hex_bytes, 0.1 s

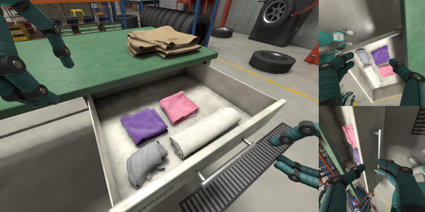R 239 229 111, -56 69 45, 36 70 -62, 27, tips 0 -24 145, 12 20 147, -12 20 146. L -166 96 176, 6 100 8, -14 -7 99, 82, tips 0 50 145, 12 -49 146, -12 -49 147. Base. Head 0 43. Camera 1037, 0 68 73, 100 0 0

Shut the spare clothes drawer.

7C988383886F7E07E9DAB8008138008007EE8008007F28008AA80B7D77EC7F285E5AA800800800800800800800800800800800800800800
